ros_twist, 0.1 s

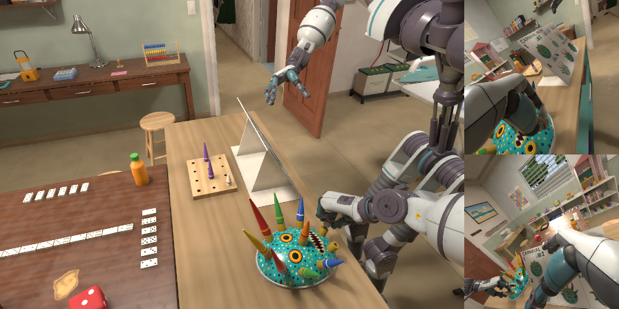R 382 -283 1077, -1 91 -42, 100 2 1, 119, tips 21 -14 152, 30 130 154, 6 130 154. L 395 162 857, 2 -19 -98, -67 72 -15, 6, tips 22 -39 153, 24 -75 154, 9 -56 78. Base. Camera 763 661 1541, -12 -79 -60, -98 18 -4

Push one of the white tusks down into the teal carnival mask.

right_twist: {linear: {x: 0.000, y: 0.000, z: 0.000}, angular: {x: 0.00, y: 0.00, z: 0.00}}
right_gripper: {position: 0.119}
right_thumb: {thumb_x: 0.000, thumb_y: 0.000, thumb_z: 0.000}
right_index: {index_x: 0.000, index_y: 0.000, index_z: 0.000}
right_middle: {middle_x: 0.000, middle_y: 0.000, middle_z: 0.000}
left_twist: {linear: {x: 0.005, y: 0.006, z: -0.023}, angular: {x: 0.00, y: 0.00, z: 0.00}}
left_gripper: {position: 0.000}
left_thumb: {thumb_x: 0.000, thumb_y: 0.000, thumb_z: 0.000}
left_index: {index_x: 0.000, index_y: 0.000, index_z: 0.000}
left_middle: {middle_x: 0.000, middle_y: 0.000, middle_z: 0.000}
cmd_vel: {linear: {x: 0.000, y: 0.000}, angular: {z: 0.00}}
